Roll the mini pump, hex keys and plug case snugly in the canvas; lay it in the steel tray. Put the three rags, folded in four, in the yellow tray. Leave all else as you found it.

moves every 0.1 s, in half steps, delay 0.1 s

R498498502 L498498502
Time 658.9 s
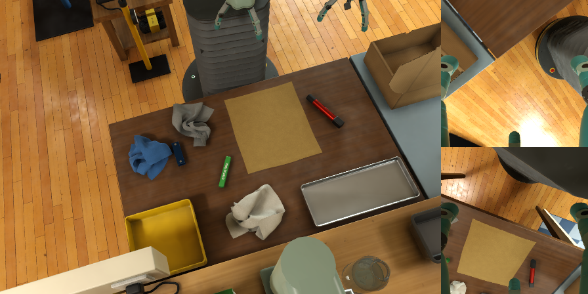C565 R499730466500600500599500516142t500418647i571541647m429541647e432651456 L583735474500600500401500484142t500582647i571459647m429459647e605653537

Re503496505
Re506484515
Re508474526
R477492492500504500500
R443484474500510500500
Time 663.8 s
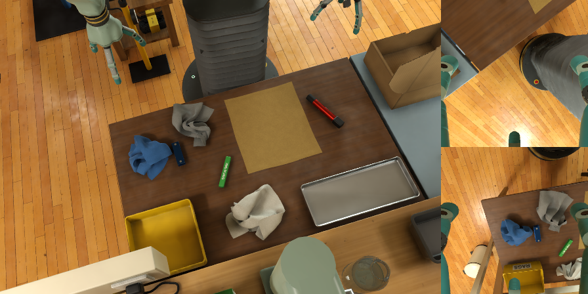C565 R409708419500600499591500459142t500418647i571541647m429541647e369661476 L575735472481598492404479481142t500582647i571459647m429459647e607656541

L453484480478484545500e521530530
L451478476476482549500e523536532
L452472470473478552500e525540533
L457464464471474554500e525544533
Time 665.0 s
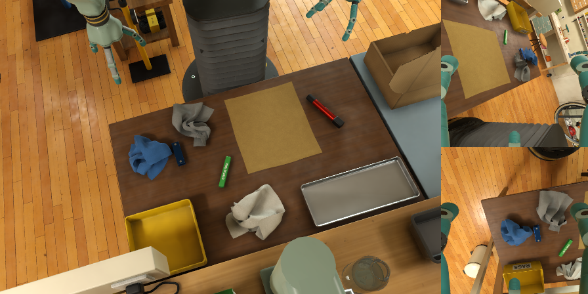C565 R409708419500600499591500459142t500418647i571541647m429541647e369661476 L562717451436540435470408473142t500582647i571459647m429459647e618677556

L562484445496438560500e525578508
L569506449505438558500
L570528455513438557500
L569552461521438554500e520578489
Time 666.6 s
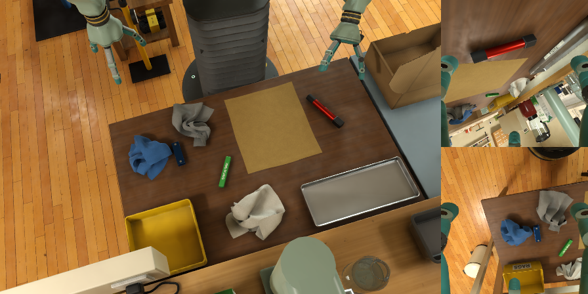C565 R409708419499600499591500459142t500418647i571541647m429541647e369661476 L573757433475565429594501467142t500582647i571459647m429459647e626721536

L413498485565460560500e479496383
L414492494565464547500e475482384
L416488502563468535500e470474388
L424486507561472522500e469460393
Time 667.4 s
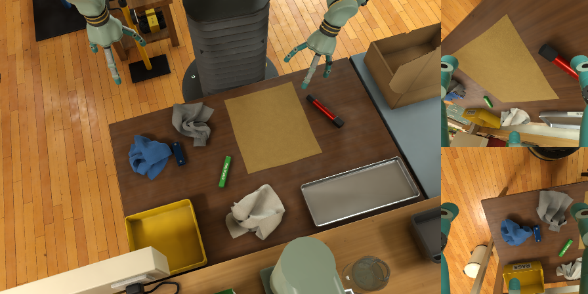C565 R409708419500600499591500459142t500418647i571541647m429541647e369662476 L549756433466588468589541519142t500582647i571459647m429459647e619715504

L472478522539480482500
L480474521534480479500
L488472520530480479500
L493472519524482478500
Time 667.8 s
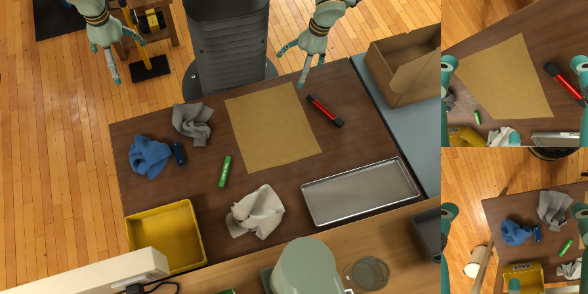C565 R409708419500600499591500459142t500418647i571541647m429541647e369662476 L545753437477596485589528536142t500582647i571459647m429459647e613705493

L497472518522482477500
L499472516518484479500
L502474514516486478500
L504474513511486482500
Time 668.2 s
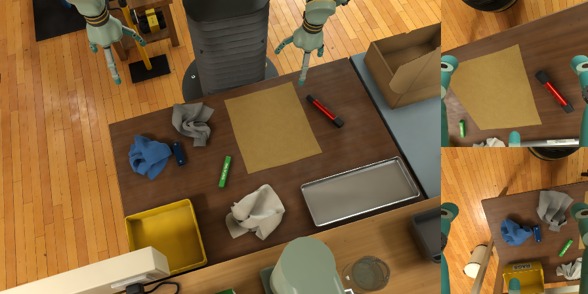C565 R409708419500600499591500459142t500418647i571541647m429541647e369662476 L545750440489599494587512547142t500582647i571459647m429459647e607696487

L504478511509488483500
L505480509506490487500
L503486507506494491500
L503488505503496494500
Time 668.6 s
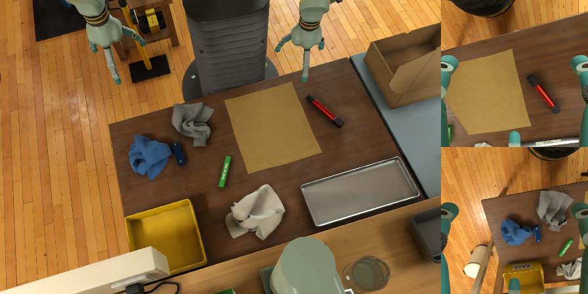C565 R409708419500600499591500459142t500418647i571541647m429541647e369662476 L546747441498600499585502553142t500582647i571459647m429459647e603689485

L501492504
hold
hold
hold
hold
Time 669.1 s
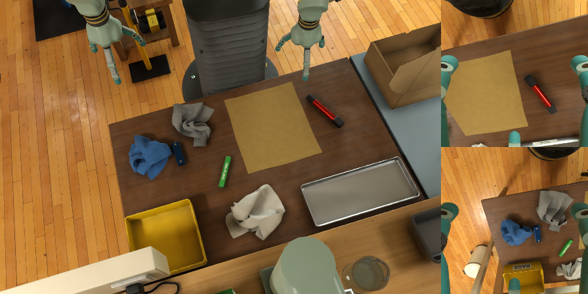C565 R409708419500600499591500459142t500418647i571541647m429541647e369662476 L546746441500600500584500554142t500582647i571459647m429459647e602687484

hold
L501496504
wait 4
B506501504
B518502511
B531504518
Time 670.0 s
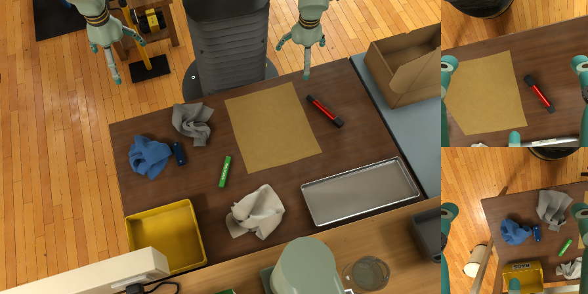C565 R410708418500600499592500460142t500418647i571541647m429541647e370662475 L547745442500600499584500555142t500582647i571459647m429459647e603687484

B540506524
B544507526
R504496501500500500500 B543506526
B536505522
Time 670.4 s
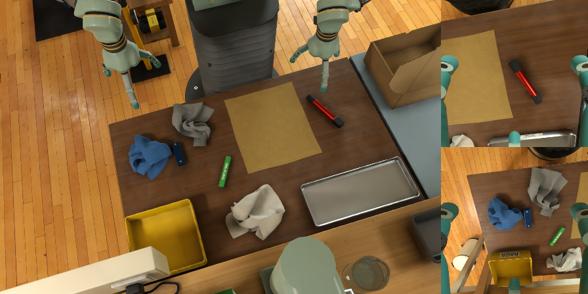C565 R424709395500600500594500466142t500418647i571541647m429541647e379662453 L560746428500600500580500560142t500582647i571459647m429459647e611687477

B525504516
B512502507
R496494512
hold
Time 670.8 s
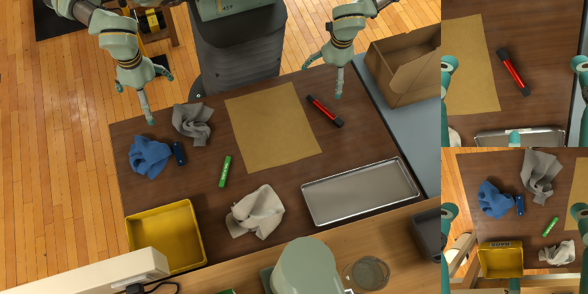C565 R433708385500600499595500470142t500418647i571541647m429541647e386662439 L567746424499600500578500563142t500582647i571459647m429459647e618686474

hold
hold
hold
hold
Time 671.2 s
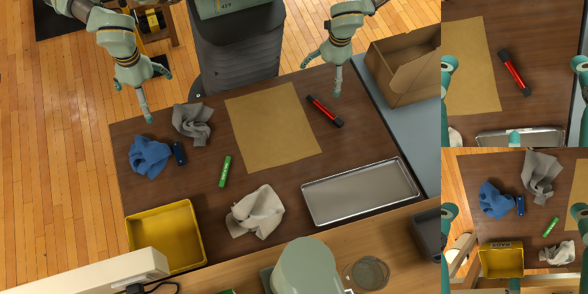C565 R432708386500600499595500470142t500418647i571541647m429541647e386662439 L566745424500600500578500563142t500582647i571459647m429459647e617687473

hold
hold
hold
hold
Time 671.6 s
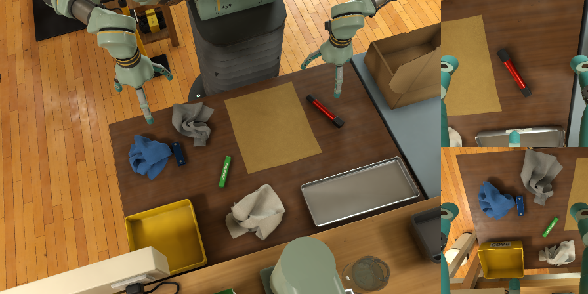C565 R432708386500600499595500470142t500418647i571541647m429541647e386662439 L566745424500600500578500563142t500582647i571459647m429459647e617687473

hold
R507526497500492500500t500503500i497498500m503498500e497526479 L500510498t500497500i497502500m503502500
R509552493500484500500t500512500i490494500m510494500e491548466 L501520494t500488500i490506500m510506500
R512578490500478500500i490494500m510494500 L500530490t500488500i490506500m510506500
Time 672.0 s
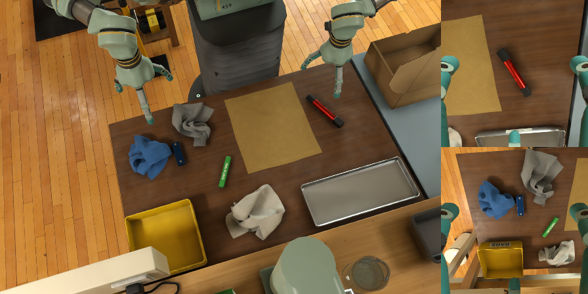C565 R433710386500600499596500472142t500420647i569540647m431540647e386662438 L566746424500600500578500563142t500580647i569460647m431460647e617687473

R514586486500476500500t500510499i491495499m509495499 L500534488t500490500i490505500m510505500
R515588484500474500500t500507500i491495500m509495500 L500536486t500493500i491505500m509505500
R516588487500474500500t500506500i490495500m510495500 L500536488t500495500i490506500m510506500
R516588487500474500500t500505500i490494500m510494500 L500536488t500495500i491506500m509506500
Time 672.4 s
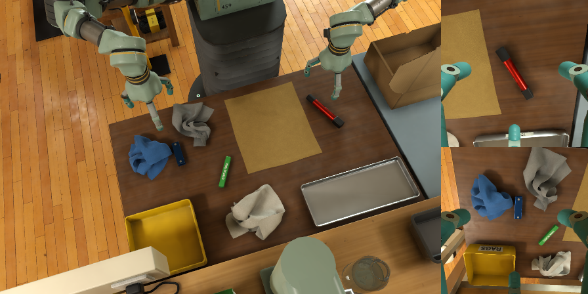C565 R435723383500600500599500484114t500434647i556532647m444532647e384671433 L566752422500600500578500563115t500566647i556467647m444467647e617690471

R516590487500474500500t500506500i490494500m510494500 L500536488t500494500i491506500m509506500
R516590487500474500500t500507500i490494500m510494500 L500536488t500493500i490506500m510506500
R516590487500474500500t500508500i490494500m510494500 L500538488t500492500i490505500m510505500
R516590487498474500500t500508500i490494500m510494500 L500536488t500492500i490505500m510505500
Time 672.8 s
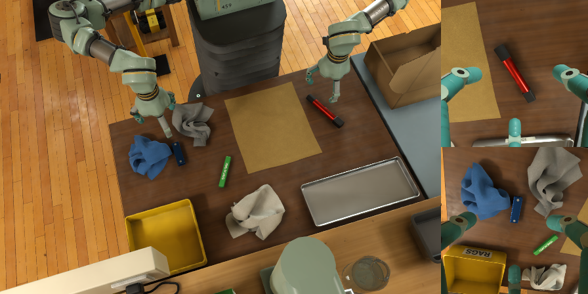C565 R437737380500600500600500498091t500441647i544525647m456525647e384680428 L566758419500600500578500563092t500559647i545475647m455475647e617694469

R517590485498474498500t500509500i490494500m510494500 L500536488t500491500i490506500m510506500
R517590485498474498500t500509500i489494500m511494500 L500536488t500492500i490506500m510506500
R516588487500474500500t500510500i495497500m505497500 L500536488t500491500i495503500m505503500
R516588487500474500500t500512500i495497500m505497500 L500536488500498500500t500489500i496502500m504502500
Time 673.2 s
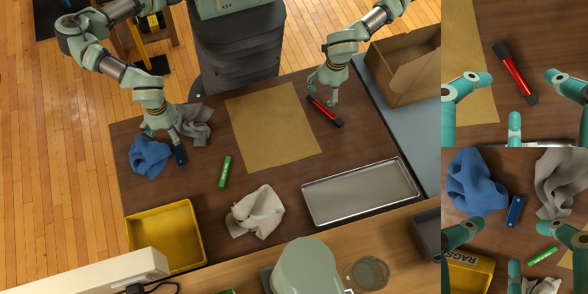C565 R440752378500600500599500512065t500452647i532519647m468519647e385688424 L566764417500600500578500563067t500548647i533481647m467481647e616698467

R516588487500474500500t500512500 L500536486t500488500
R517590485500474500500t500502500i495497499m505497499 L502536486t500495499i491505498m509505498
R514586486498476500500t500508498i487493496m513493496 L500534488t500497500i499501500m501501500
R512562490498482500500t500503499i497498499m503498499 L499526492t500498500
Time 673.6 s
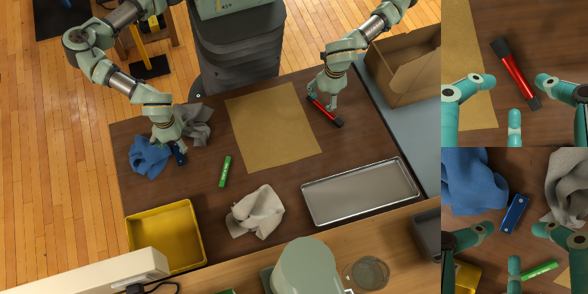C565 R442766375500600500597500526052t500462647i528516646m472516646e387696420 L566769415500600500577500564052t500538647i528484646m472484646e615702465

R507534497t500509498i493496498m507496498
Rt500501501i507504502m493504502 L500504500
hold
hold
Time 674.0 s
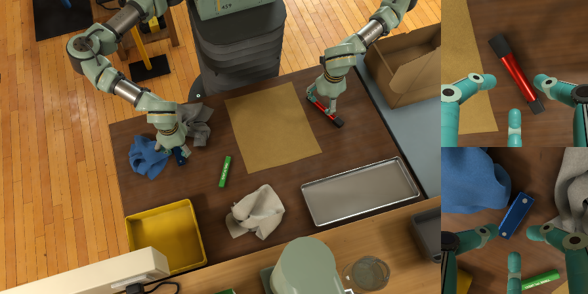C565 R443772374500600500595500532042t500469646i524514646m476514646e388701418 L566772414500600500577500564054t500535647i530483647m470483647e615705464

R500498502
R500502502 L502502502
R500516502 L502516502
R500534502 L500536502
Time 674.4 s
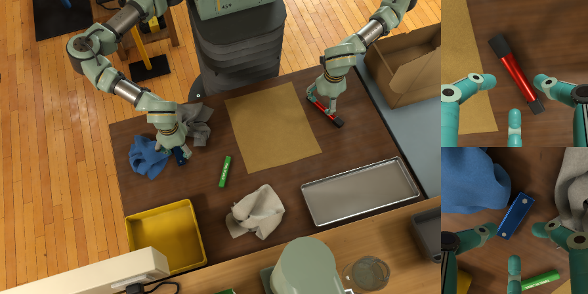C565 R443772374500600500595500532050t500467647i529517647m471517647e388701418 L566772414500600500577500564054t500535647i530483647m470483647e615705464

R502550502 L500550502
R502556502 L500556502
R502548502 L500548502
R500536502 L501536504
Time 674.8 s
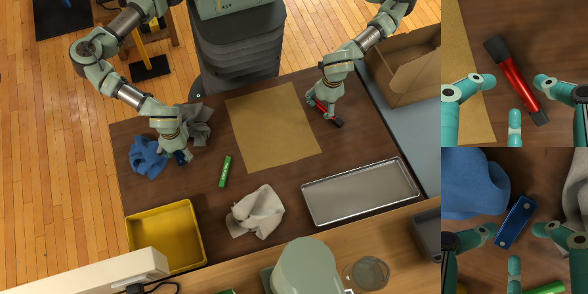C565 R443780374500600500595500532050t500467647i529517647m471517647e389705417 L566780414500600500577500564054t500535647i530483647m470483647e615709464

R500524502 L500524502
R500520502 L499520504
hold
hold
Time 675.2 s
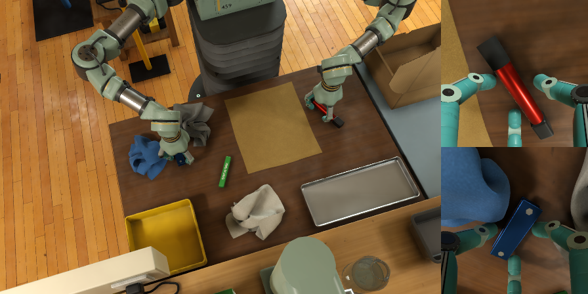C565 R443785374500600500595500532050t500467647i529517647m471517647e389707417 L566784414500600500577500564054t500535647i530483647m470483647e615713463

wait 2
L502498502
hold
Rt500504500i496498500m504498500 Lt500495500i496502500m504502500
Rt500505500 Li495503500m505503500
Rt500505500i496497500m504497500 Lt500494500i495503500m505503500
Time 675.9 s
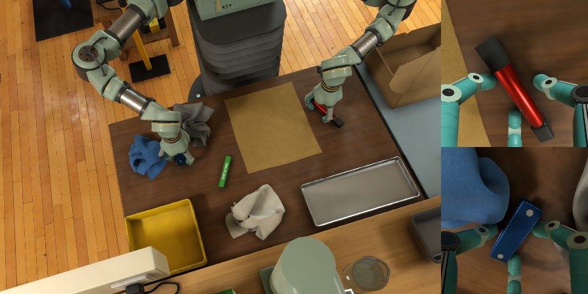C565 R443785374500600500595500532049t500468647i528516647m472516647e389708416 L566785414500600500577500564052t500534647i530483647m470483647e615713463

Rt500505500i496497500m504497500 Lt500494500i495503500m505503500
Rt500505500i496497500m504497500 Lt500494500i495503500m505503500
Rt500505500i496498500m504498500 Lt500494500i495503500m505503500
Rt500499500i495498500m505498500 Lt500494500i495503500m505503500
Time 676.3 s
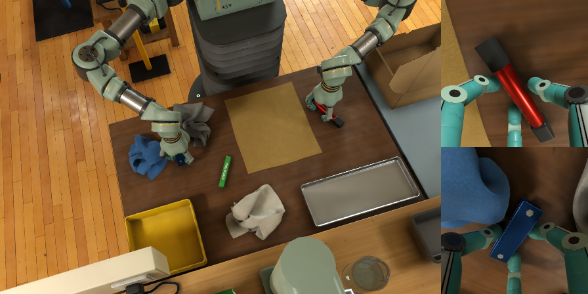C565 R443785374500600500595500532037t500474647i523513647m477513647e389708417 L566785414500600500577500564038t500526647i523487647m477487647e615713463

Rt500499500i495497500m505497500 Lt500495500i495503500m505503500
Ri499499500m505497500 Lt500499500i497501500m506503500
Rm505496500 Lt500500499i500500499m506504499
Rm505496499 Lm506504499
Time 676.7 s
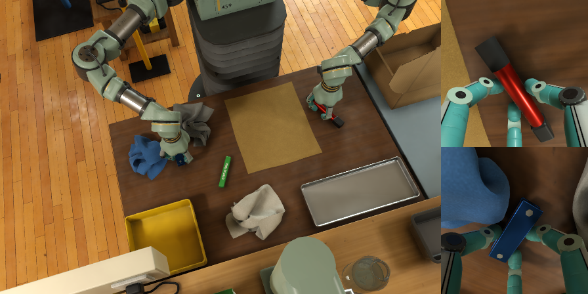C565 R443785374500600500595500532032t500473647i519512647m481512647e389708417 L566785414500600500577500564029t500523647i519488648m481489648e615713464

Rt500506498i493495497m506496497 Lt500497499i498502499m502502499
Rt500516494i482489491m515490491 Lt500488496i487508495m511507494
Rt500524489i474485484m523485484 Lt500480491i477513488m520513487
Rt500525488i478485485m522484484 Lt500475487i474516482m526517481
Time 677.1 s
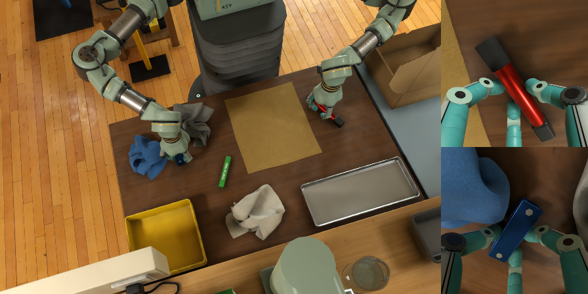C565 R443785374500600500595500532024t500474647i515510645m486510646e389708416 L566785414500600500577500564024t500523647i517489646m485490647e615713463

Rt500526487i486484489m515483487
Rt500524488i485485487m516484486 Li484514488m517515486
Li485514488
Rt500524489
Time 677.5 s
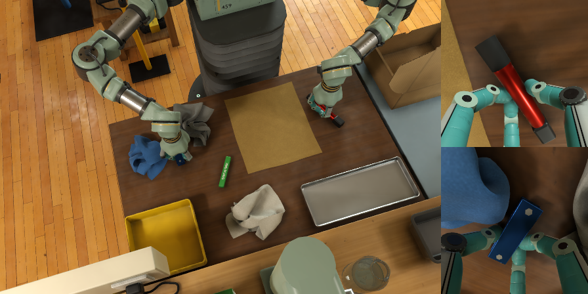C565 R443785374500600500595500532016t500475646i506510642m494510643e389708416 L566785414500600500577500564012t500522647i506492642m495491642e615713464

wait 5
R502496502
hold
hold
R502482502e507484497 L500484502
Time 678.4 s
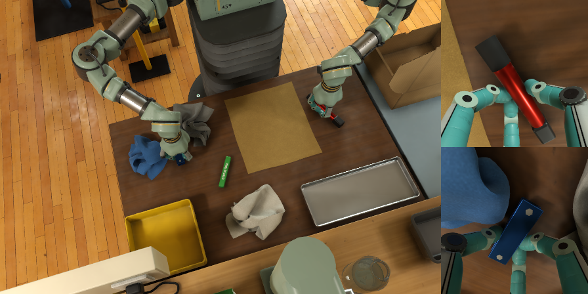C565 R443785374500600500595500532016t500476646i506510642m495510642e389708416 L566785414500600500577500564012t500522647i506491642m495491642e615713464

R500468502e504482499 L500470502
R500456502e504476499 L500458502
R502452502e504474501 L500454502
R504450501e509474497 L500460502
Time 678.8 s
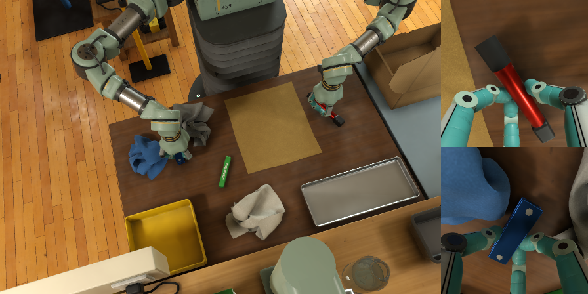C565 R443782374500600500595500532016t500476646i506510642m495510643e389706417 L566782414500600500577500564012t500522647i506492642m495491642e615712464

R508452499e511480496 L500470502
R511452496i485484488e515480492 L502476502
R513452496 L502480502
R515454494 L502480502
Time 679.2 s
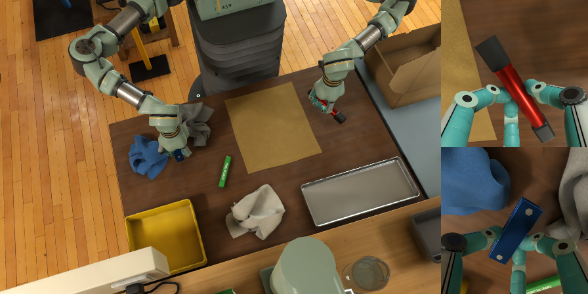C565 R444775374500600500595500532016t500476646i506510642m495510643e389702417 L566777414500600500577500564012t500522647i506492642m495491642e615708464

R513454496 L500480502
R511466498
hold
hold
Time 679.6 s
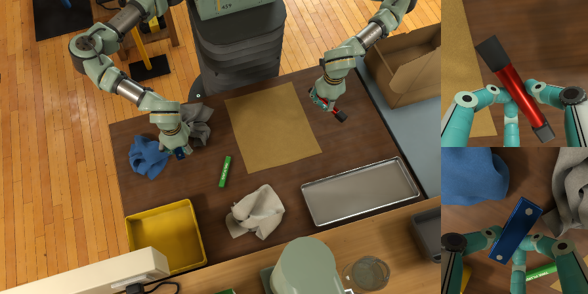C565 R446769372500600500595500532016t500476646i506510642m495510643e391699416 L566775414500600500577500564012t500522647i506492642m495491642e615706464

hold
hold
R518496503500514500500 L505494507500514500500
R534496506500526500500 L510494512500526500500
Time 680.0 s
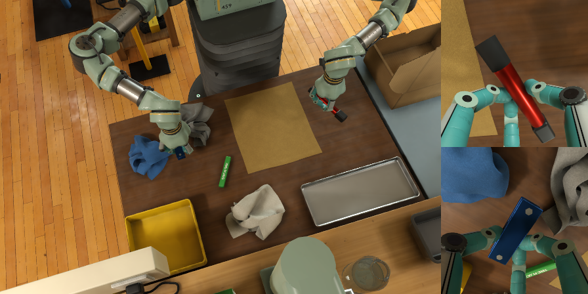C565 R446768372500600500595500532016t500476646i506510642m495510643e391698416 L566775414500600500577500564012t500522647i506492642m495491642e615706464

R550496506500538500500 L514492514500536500500
R556496507500542500500 L518492515500540500500
R558496506500544500500 L518492515500542500500
R558496506500546500500 L515492517500542500500
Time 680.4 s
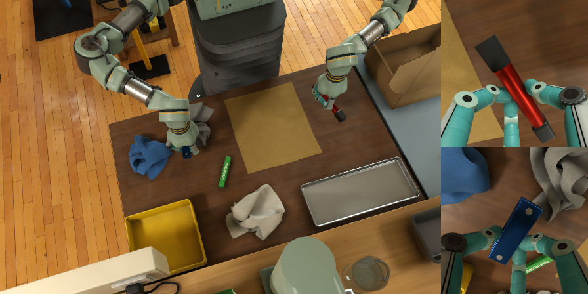C565 R453768373500600500599500513016t500476646i506510642m495510643e396696414 L568774415500600500587500549012t500522647i506492642m495491642e616707466

R558496506500546500500 L515492517498542500500
R558496506500546500500 L515492517498542500500
R558496506500546500500 L516492515500542500500
R558496508500544500500 L516492515500542498500
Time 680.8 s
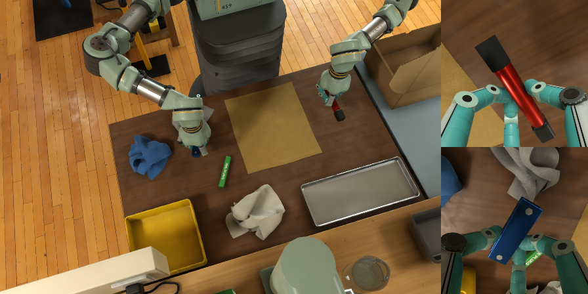C565 R462768373500600500599500489016t500476646i506510642m495510643e403694411 L570773417500600500596500528012t500522647i506492642m495491642e619708469

R558498508500544500500 L516492515500542498500
R558498508500544498500 L515492517500542500500
R558496506500546498500 L515490517500542500500
R556496505500546498500 L515490517500542500500
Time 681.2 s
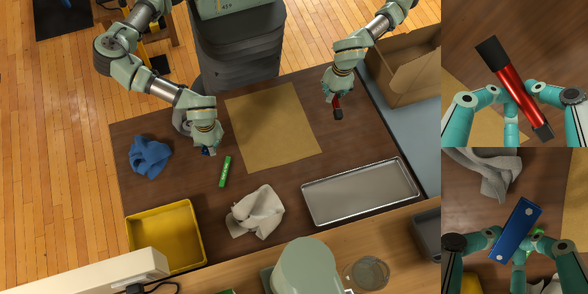C565 R471768374500600500594500466016t500476646i506510642m495510643e411691408 L573772419500600500600500506012t500522647i506492642m495491642e620709471

R556496505500546500500 L515490517500542500500
R556496505500544500500e564480491 L516492515500542500500
R558496506500544500500 L514492514500542500500
R558498508500544500500 L514492514500542500500
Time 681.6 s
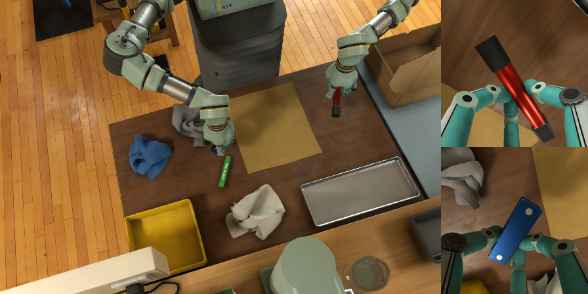C565 R480768374500600500583500444016t500476646i506510642m495510643e419689407 L576771421500600500599500483012t500522647i506492642m495491642e622711474

R557504510500544500500 L512492514500542500500
R555512511500542500500t500523489i485484486 L510494512500540500500
R555518513500540500500 L509496510500540500500
R554522515500540500500 L507496507500540500500
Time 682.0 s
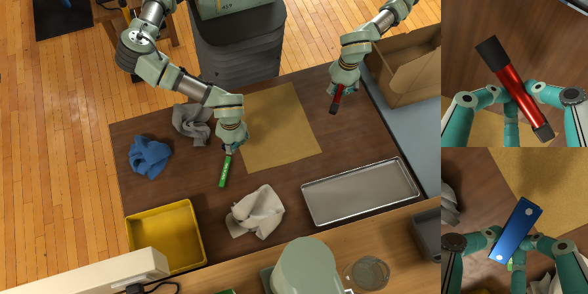C565 R489769375500600500568500426016t500476646i506510642m495510643e429686406 L578771423500600500592500462012t500522647i506492642m495491642e624712476

R556522516498540500500e558516492 L507496507500540500500
R556522516498540500500e554524491 L507496507500538500500
R554522515498540498500 L507498507500538500500
R554522515500540498500 L507496507498538500500
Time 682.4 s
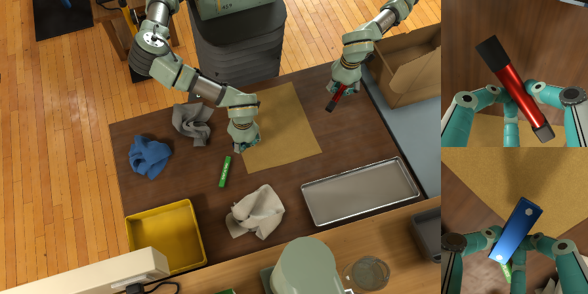C565 R498773377499600500550500414016t500476646i506510642m495510643e437687405 L579771424499600500582501443012t500522647i506492642m495491642e625713478

R554522515500540498500 L507496507498540500500
R552524515500538500500e557524497 L507496507498540498500
R538526513500528500500e539534494 L503496507500540498500
R521530510e522542491 L501496504500540500500
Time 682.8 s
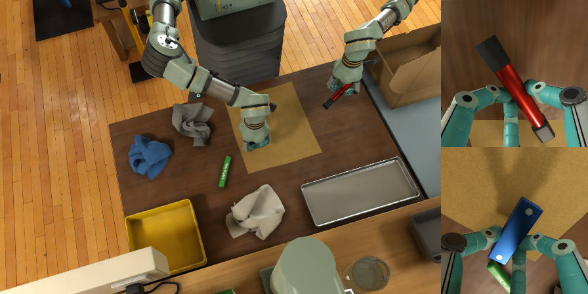C565 R507777379500600500531500405016t500476646i506510642m495510643e446689404 L580771425500600500569500427012t500522647i506492642m495491642e625715479

R506532503 L498496502500542500500
R500532502 L498496502500542500500
R498526502 L498498502500540500500
R500518502 L498498502500538500500
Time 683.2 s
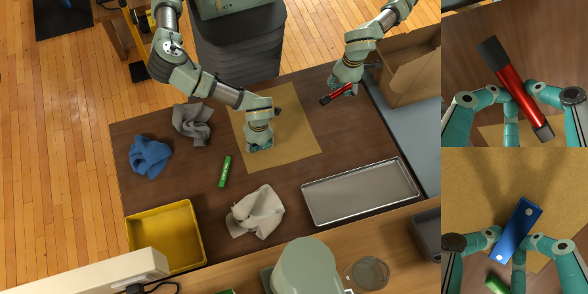C565 R508783380500600500527500404016t500476646i506510642m495510643e448694403 L581771425500600500551500414012t500522647i506492642m495491642e625716479

R500512502 L498498502500536500500
R498508502 L498496502500534500500e497518495
L498496502500526500500
hold
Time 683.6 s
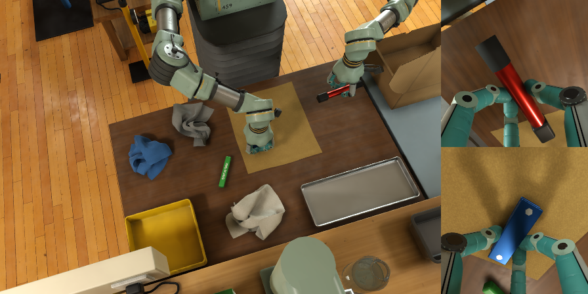C565 R509785380500600500527500404016t500476646i506510642m495510643e448696403 L581771425500600500534500406012t500522647i506492642m495491642e625718479

hold
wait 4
R496498501 L496496501
L494496501
hold
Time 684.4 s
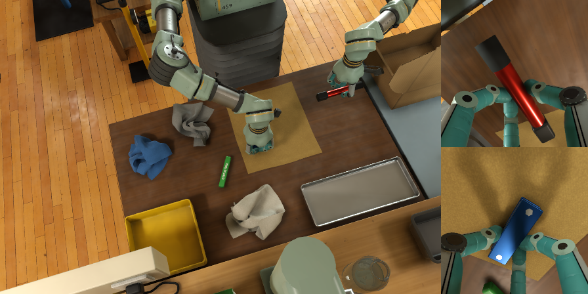C565 R509785380500600500527500404016t500476646i506510642m495510643e448697403 L581771425500600500529500404012t500522647i506492642m495491642e625719479

Rt500524489i485485488
hold
hold
R498498502t500512495i492492494m508491494
Rt500499500i500499500m500499500
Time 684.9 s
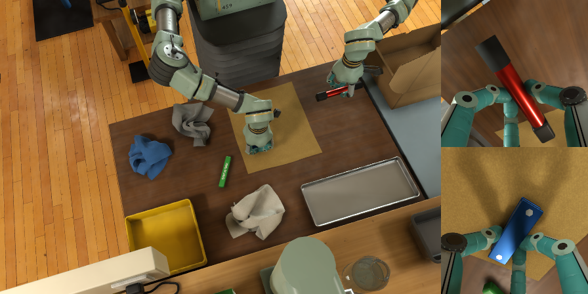C565 R508786380500600500527500404016t500476646i506510642m495510643e448697403 L580771425500600500529500404012t500522647i506492642m495491642e625719479

Rt500498500i501501500m499501500
Rt500498500i502501500m498501500
Rt500497500i503502500m497502500
Rt500493500i512505501m488505501
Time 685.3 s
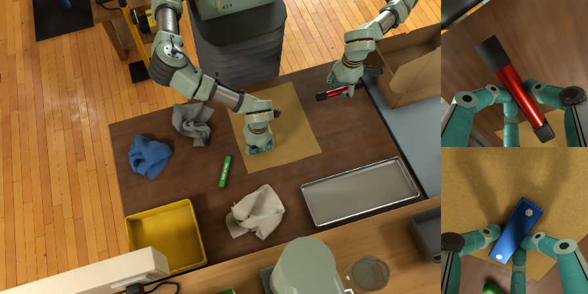C565 R508786380500600500527500404021t500473647i508512643m492512643e448697403 L580771425500600500529500404012t500522647i506492642m495491642e625719479

Rt500491500i517505503m484505502
Rt500496500i515503503m485503503
Rt500501500m490501502 Lt500476488i484514487m516515487
Rt500504500i505500501
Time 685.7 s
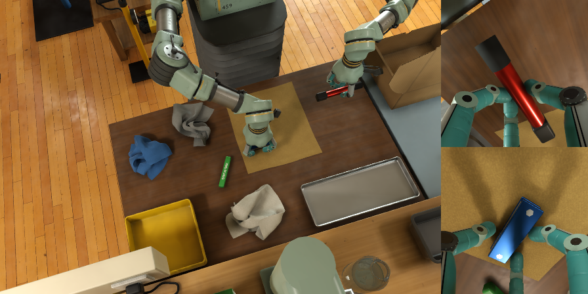C565 R508786380500600500527500404044t500465647i523516645m477516646e448697403 L580771425500600500529500404012t500522647i506492642m495491642e625719479

hold
hold
Rm499500501
hold
Rm499500500
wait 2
R497482504
R497464504
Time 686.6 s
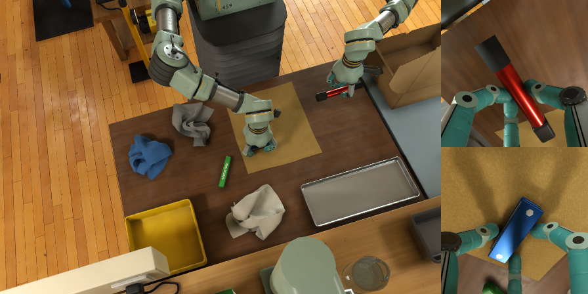C565 R508786380500600500527500404045t500469647i526516646m473516646e448697403 L580771425500600500529500404012t500522647i506492642m495491643e625719479

R498448502
R494446499500498500500
R485458491500486500500
R471474481500472500500
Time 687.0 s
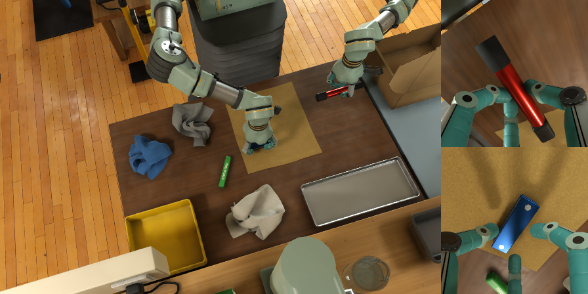C565 R508780380500600500527500404046t500469647i526516646m473516646e447693403 L580771425500600500529500404012t500522647i506492642m495491643e625719479

R462484473500460500500 L498496502
R457492468500454500500
R457492466500450500500
R455494466500450500500
